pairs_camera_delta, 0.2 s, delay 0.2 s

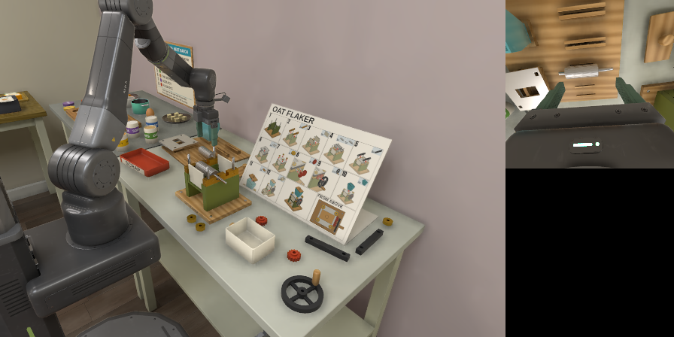R -177 -118 1229, -2 88 47, 61 38 -69, 98. Base. Camera 1431, 2 -88 -47

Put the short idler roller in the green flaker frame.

position x=-7 y=+18 z=+29 rotation rx=-0.1 ry=+0.4 rz=+0.2 | base forward=+0 left=+0 turn_left=+0.0
